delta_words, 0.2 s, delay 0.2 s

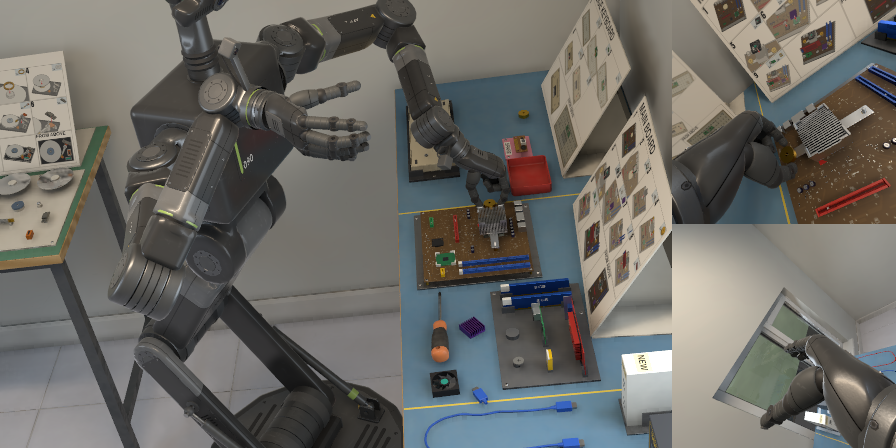R -97 783 1346, 100 -1 6, 6 5 -100, 96, tips 15 -12 123, 21 106 124, 4 106 125, -13 107 122, -28 104 102. L 115 1390 1906, 0 100 -2, -100 0 3, 17, tips 15 -24 124, 15 -70 126, 6 -44 74, -10 -40 66, -22 -39 60. Base. Camera 1435, -10 59 80, 99 16 0

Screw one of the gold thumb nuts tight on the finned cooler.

R right 1 near 1 tipaway 0 L right 0 tipaway 1 ccw 48 close 2t500498500i500502500m500500500r500500499l500500499 B500500500
